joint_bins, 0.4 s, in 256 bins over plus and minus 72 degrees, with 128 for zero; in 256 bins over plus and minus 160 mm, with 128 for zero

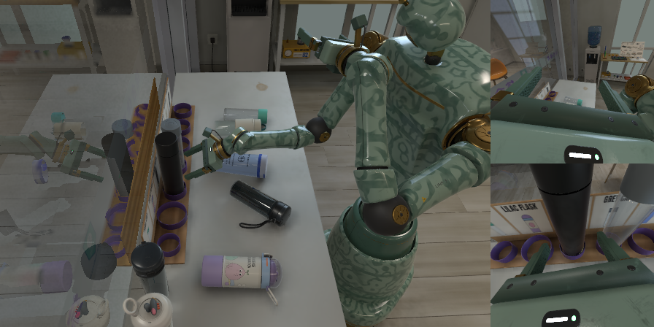R joints 35 -7 -1 74 -12 -54 29, 699 -236 142, 83 -22 -51, -18 -98 13, 90. L joints 88 19 -43 121 -110 56 -15, 349 -91 632, 3 -100 -7, -96 -1 -28, 110. Torso joints 318. Base. Camera 803 706 1074, -22 -68 -70, -96 29 2

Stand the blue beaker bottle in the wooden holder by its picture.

113 141 107 163 148 87 79 250 128 128 128 128 128 128 128 255 128 128 128 128
